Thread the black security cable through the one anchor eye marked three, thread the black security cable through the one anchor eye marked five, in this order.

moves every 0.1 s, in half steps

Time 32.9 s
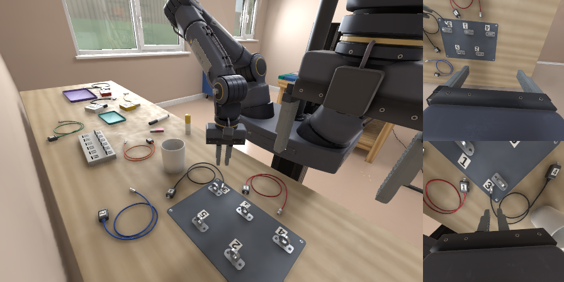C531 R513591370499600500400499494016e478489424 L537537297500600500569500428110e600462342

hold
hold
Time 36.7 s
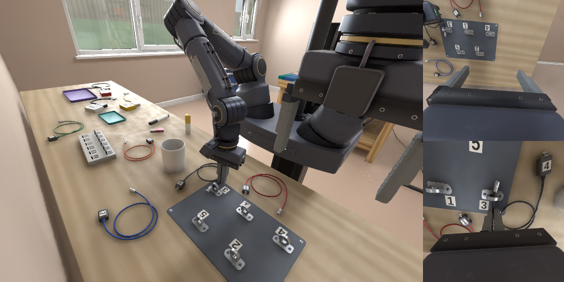C531 R512603362500600500418500557002e480495414 L537537297500600500569500428110e600462342

R484500472498536501500
R486500475497534500500
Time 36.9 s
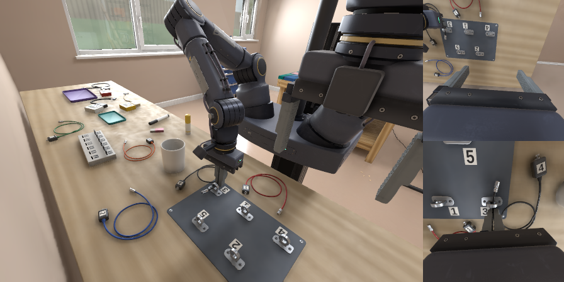C531 R511603359500600500426500567002e480496413 L537537297500600500569500428110e600462342

R491500484500522500500
R496500495500508500500
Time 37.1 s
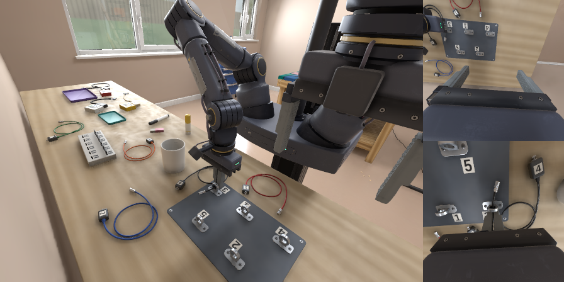C531 R510603357500600500431500572002e480496412 L537537297500600500569500428110e600462342

hold
hold
R501498502500500500533
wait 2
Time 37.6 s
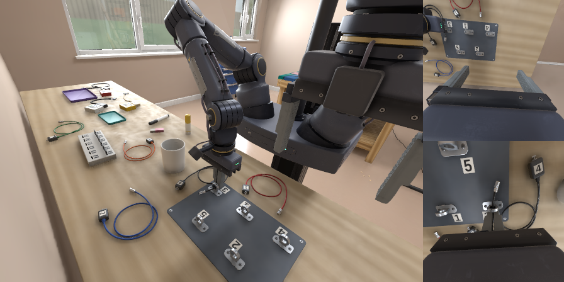C531 R510603357500600500430500572002e481496412 L537537297500600500569500428110e600462342

hold
hold
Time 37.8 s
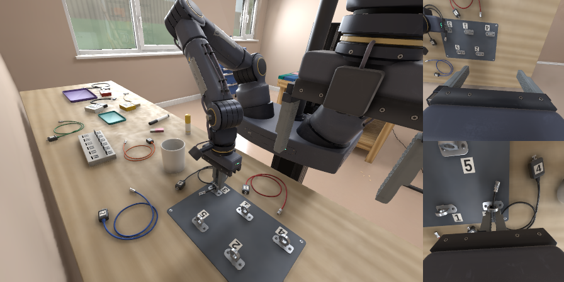C531 R510603357500600500430500572016e481496412 L537537297500600500569500428110e600462342

hold
hold
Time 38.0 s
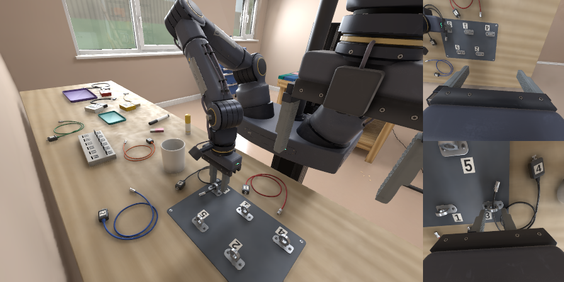C531 R510603357500600500430500572035e481496412 L537537297500600500569500428110e600462342

hold
R497500500500502500500
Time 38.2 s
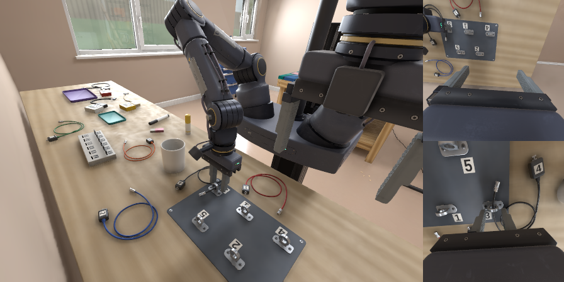C531 R510603357500600500430500572035e481496412 L537537297500600500569500428110e600462342

R488502492500506500500
R480506483500512500500
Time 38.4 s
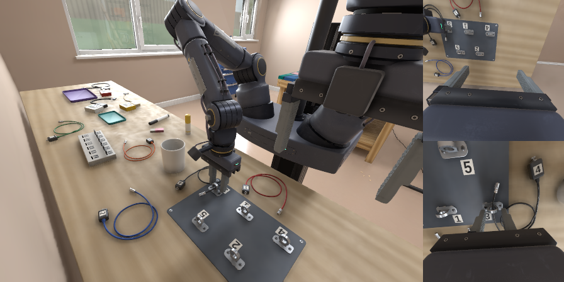C531 R509604357500600500432500573035e480497411 L537537297500600500569500428110e600462342

R476506478500514500500
R479506479500514500500
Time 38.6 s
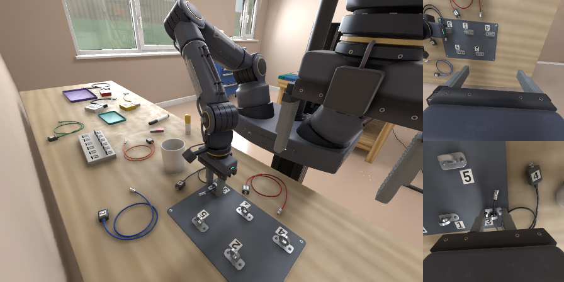C531 R506604354500600500435500576035e480498411 L537537297500600500569500428110e600462342

R485504486
hold
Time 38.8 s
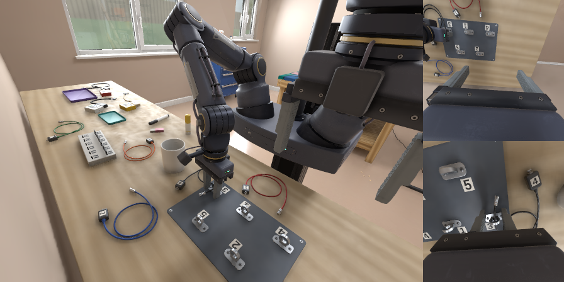C531 R505605352500600500438500579035e480499410 L537537297500600500569500428110e600462342

hold
hold
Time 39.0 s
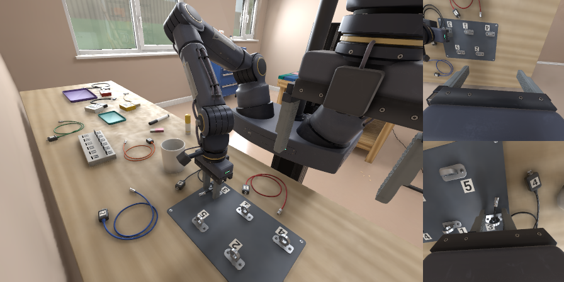C531 R504605352500600500438500579035e480499410 L537537297500600500569500428110e600462342

R501498502500500500465
hold
hold
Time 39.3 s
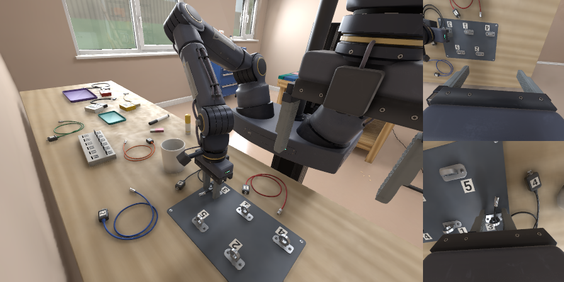C531 R504605352500600500438500579030e480499410 L537537297500600500569500428110e600462342

hold
hold
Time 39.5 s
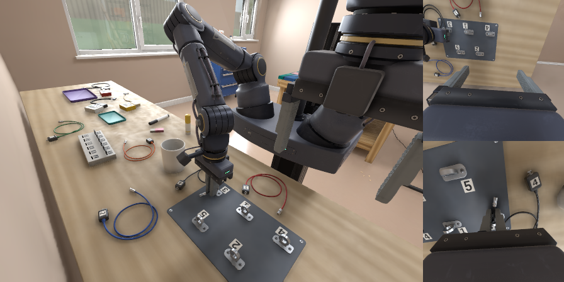C531 R504605352500600500438500579003e480499410 L537537297500600500569500428110e600462342

hold
hold
hold
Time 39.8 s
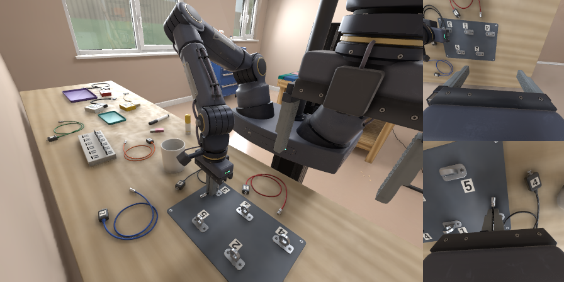C531 R505605352500600500438500579002e480499410 L537537297500600500569500428110e600462342

R498492494
R490480479
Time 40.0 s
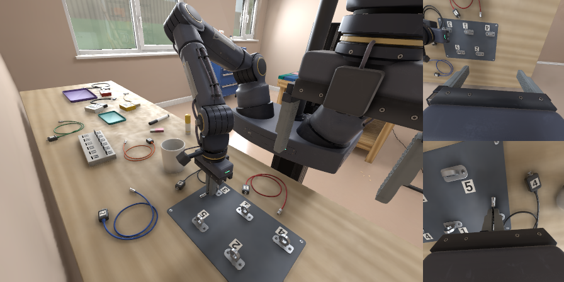C531 R504604351500600500438500579002e480499410 L537537297500600500569500428110e600462342

R492476462500496500500
R503482448500486500500
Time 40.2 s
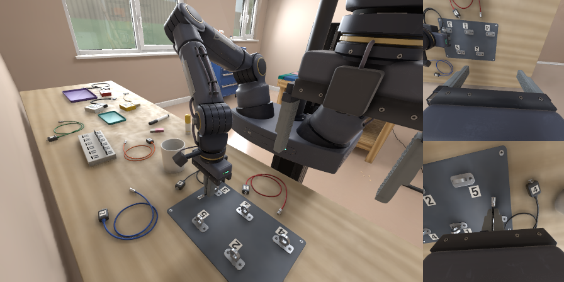C531 R503602347500600501437499577002e481500409 L537537297500600500569500428110e600462342

R516490439498480501500
R523494435497476500500
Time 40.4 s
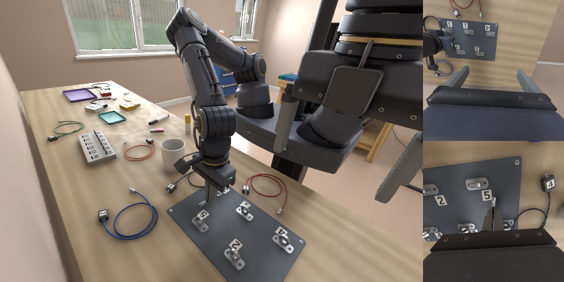C531 R505601340499600500431499572002e483502405 L537537297500600500569500428110e600462342

R522498449499482498500
R513498473499490498500
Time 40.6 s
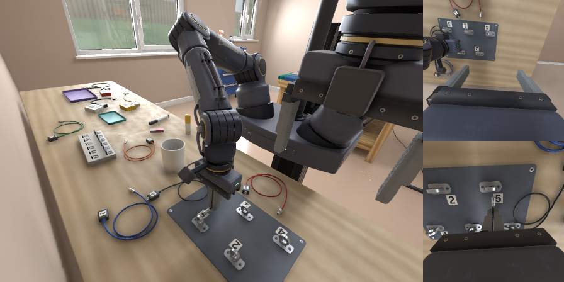C531 R507601335500600501426500568002e485505401 L537537297500600500569500428110e600462342

hold
hold
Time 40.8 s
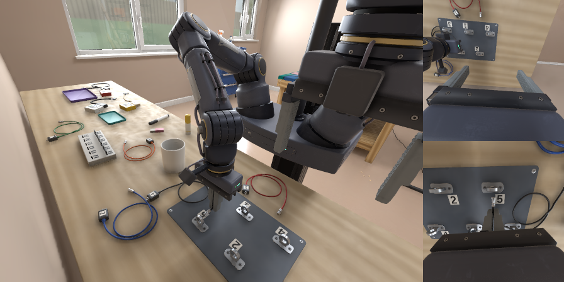C531 R507601335500600500426500567002e485505401 L537537297500600500569500428110e600462342

hold
R493500495500494500500
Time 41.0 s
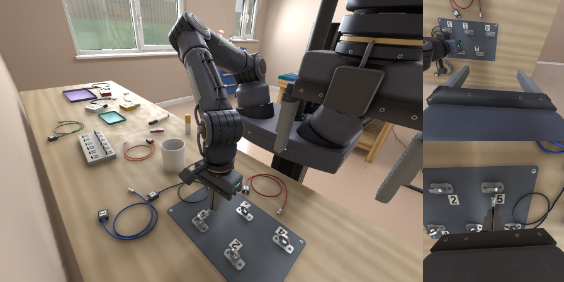C531 R507601335500600500426500567002e485505401 L537537297500600500569500428110e600462342

R485502489501486502500
R483500486
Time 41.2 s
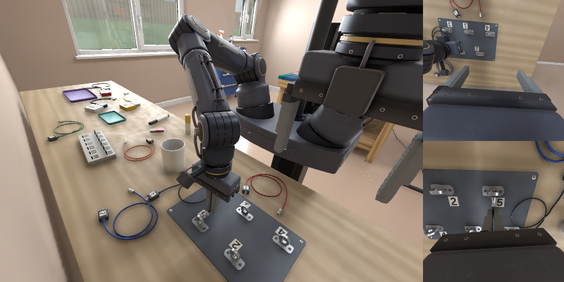C531 R505602333500600500422499563002e485506400 L537537297500600500569500428110e600462342

R485500486500496500500
R485500486
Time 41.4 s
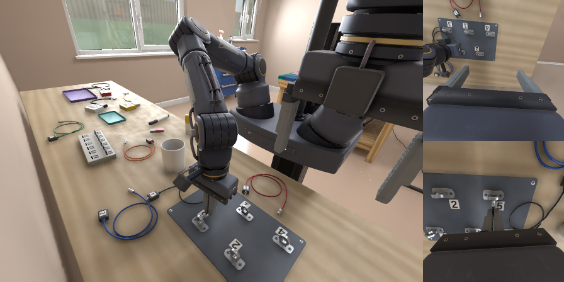C531 R503602332500600501422499562002e485507400 L537537297500600500569500428110e600462342

R484502485498502501500
R483504483498514501500
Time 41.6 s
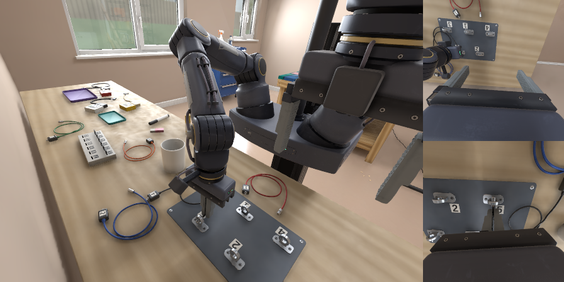C531 R502602330499600500423499563002e485509399 L537537297500600500569500428110e600462342

R486506483500526500500
R491504489500522500500
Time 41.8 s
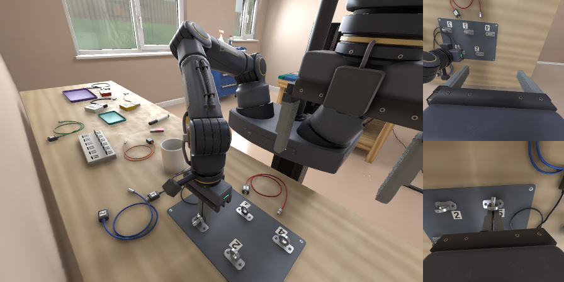C531 R500603328500600501429499571002e486510398 L537537297500600500569500428110e600462342

hold
hold
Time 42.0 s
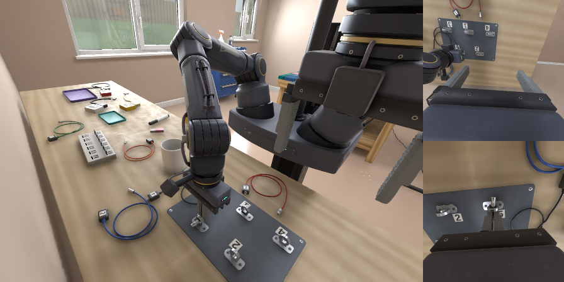C531 R500603328500600501431499572002e486510397 L537537297500600500569500428110e600462342

R501498502497500500538
hold
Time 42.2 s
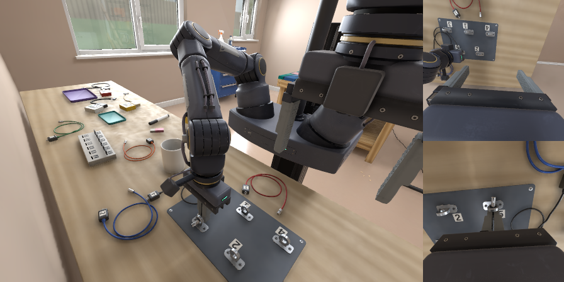C531 R500603328500600500431500572002e486510397 L537537297500600500569500428110e600462342

R498498501500500500500
hold
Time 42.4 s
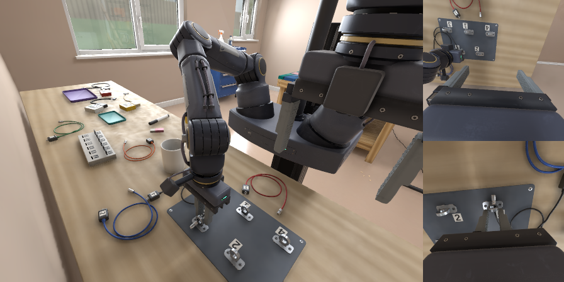C531 R500603328500600500431500572029e486510398 L537537297500600500569500428110e600462342

hold
hold
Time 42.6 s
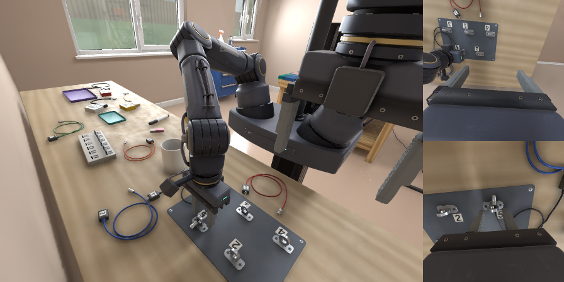C531 R500603328500600500431500572040e486510397 L537537297500600500569500428110e600462342

hold
R493502495
R481506484
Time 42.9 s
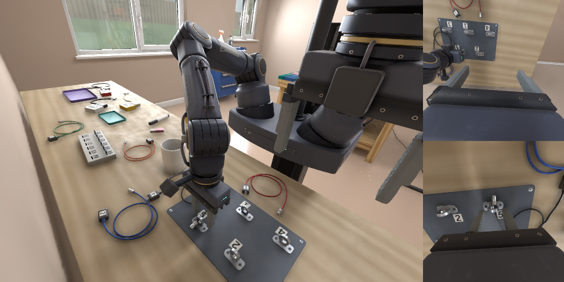C531 R499603327500600500431500572040e486511397 L537537297500600500569500428110e600462342

R475510477499500498500
R474510475
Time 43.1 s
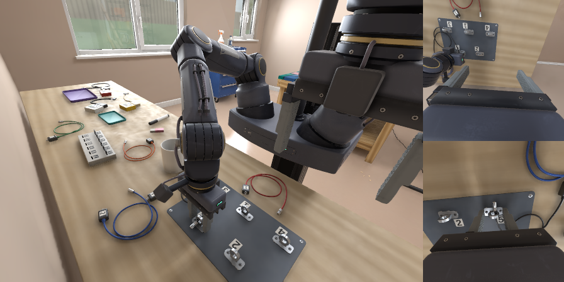C531 R497604325500600500431500572040e487513396 L537537297500600500569500428110e600462342

R481506484
hold
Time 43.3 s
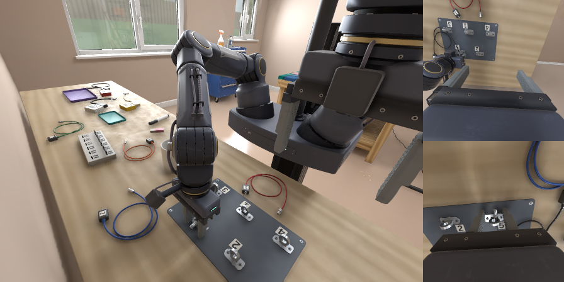C531 R494605323501600500431500572040e487516395 L537537297500600500569500428110e600462342

hold
R500498503498500501460
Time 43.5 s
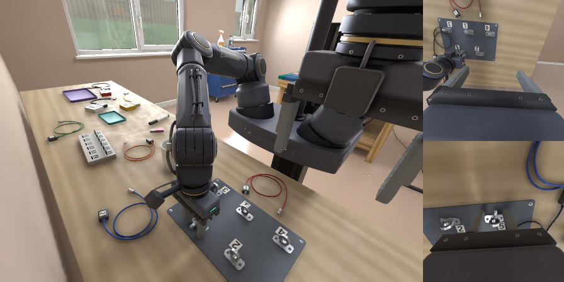C531 R494605323500600500431500572040e487516395 L537537297500600500569500428110e600462342

hold
hold
